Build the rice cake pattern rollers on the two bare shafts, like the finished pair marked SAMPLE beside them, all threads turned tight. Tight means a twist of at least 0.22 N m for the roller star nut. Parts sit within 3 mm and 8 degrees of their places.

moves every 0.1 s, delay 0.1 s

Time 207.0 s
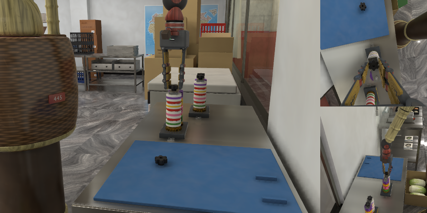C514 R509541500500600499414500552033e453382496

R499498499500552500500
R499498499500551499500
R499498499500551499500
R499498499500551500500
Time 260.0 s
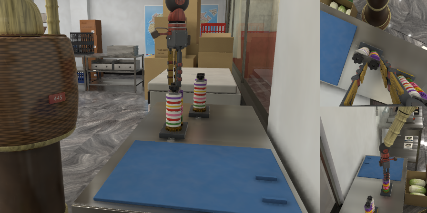C514 R512540513499600500456500590041e454383504

R499499500500447499500
R498499500500448500500
R498498500500448500500
R499498500500449500460
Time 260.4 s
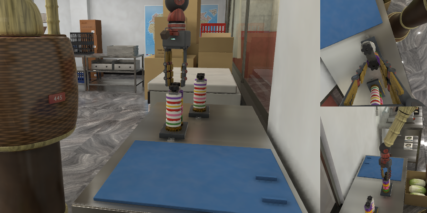C514 R512541513500600500409500541041e454383504

R498498499500458500500
R498498499500469500500
R498498500500483499500
hold
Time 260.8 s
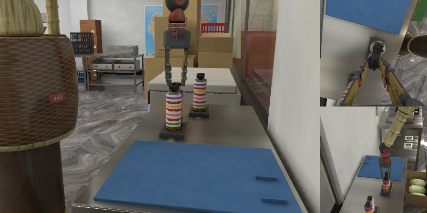C514 R512541513500600500401500485035e454383504

hold
R499498500500522500500
R499498500500544500500
R499499500500553500500
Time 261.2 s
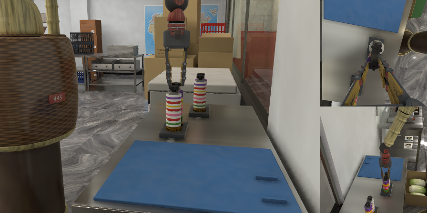C514 R512541513500600500400500506033e454383504

R499499500501553500500
R499498500501553500500
R499498500501553500500
R499498500501553500500
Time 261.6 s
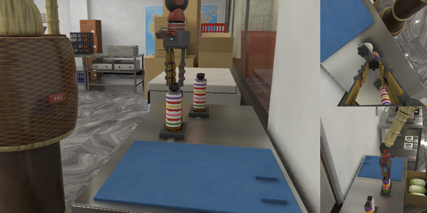C514 R512541513500600499442501582032e454383504

R499498500501553500500
R499498500501552500500
R499498500501552500500
R499498499501553500500
